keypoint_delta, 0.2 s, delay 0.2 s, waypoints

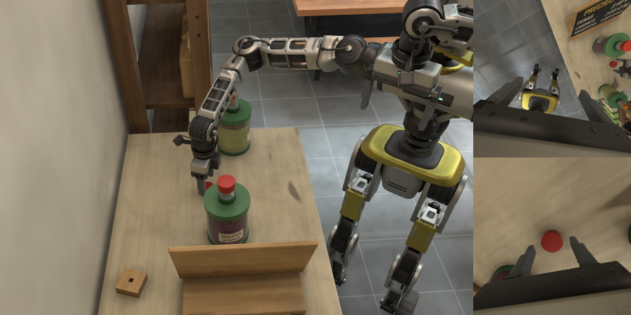R -98 1009 933, 0 100 0, 25 0 97, 68. L 312 579 722, 0 100 0, -83 0 56, 110. Base. Camera 1053, 0 70 72, 100 1 0

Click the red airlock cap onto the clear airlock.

R500529499502500500502499500 L499500501 B499500500
